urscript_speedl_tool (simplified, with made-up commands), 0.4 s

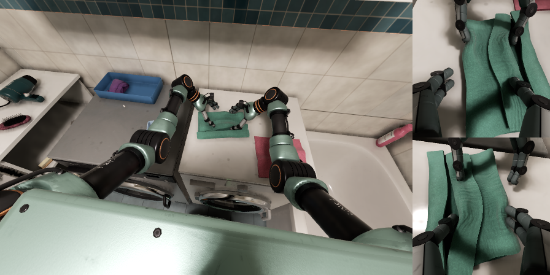R 136 605 495, -60 78 18, 10 -15 98, 86, tips 0 -51 146, 12 50 147, -12 53 147. L 42 607 525, 62 79 -4, -13 5 -99, 101, tips 0 60 145, 12 -58 147, -12 -58 147. Base. Head 9 57. Camera 1482, 0 84 54, 100 0 0

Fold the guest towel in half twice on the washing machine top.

right: speedl(in_tool([0.011, -0.087, -0.025, -0.23, -0.01, -0.20]), a=5)
right: rq_move(120)
right: set_thumb([0.000, 0.043, -0.002])
right: set_index([0.000, -0.030, -0.001])
right: set_middle([0.000, -0.028, 0.000])
left: speedl(in_tool([0.000, 0.000, 0.000, 0.00, 0.00, 0.00]), a=5)
left: rq_move(60)
left: set_thumb([0.000, 0.000, 0.000])
left: set_index([0.000, 0.000, 0.000])
left: set_middle([0.000, 0.000, 0.000])
set_base([0.000, 0.000, 0.000])
set_head([0.00, 0.00])
